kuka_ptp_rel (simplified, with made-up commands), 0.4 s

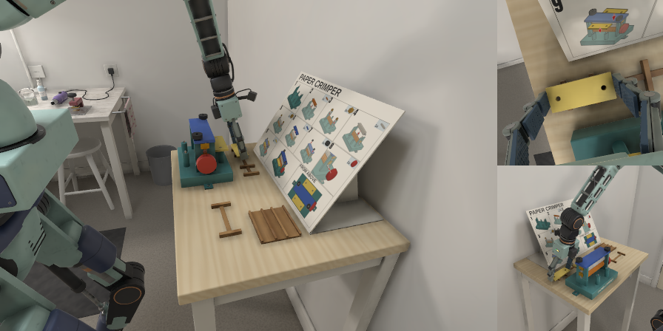R joints -12 54 29 99 -64 33 -96, 524 283 22, 26 0 -97, 0 -100 0, 99. Torso joints 390. Base. Camera 329 -490 399, 25 84 -49, 96 -27 2

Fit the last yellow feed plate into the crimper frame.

PTP_REL {A1 1.64, A2 -3.18, A3 2.09, A4 1.59, A5 2.35, A6 1.68, A7 -2.06}
GRIP(93.2)
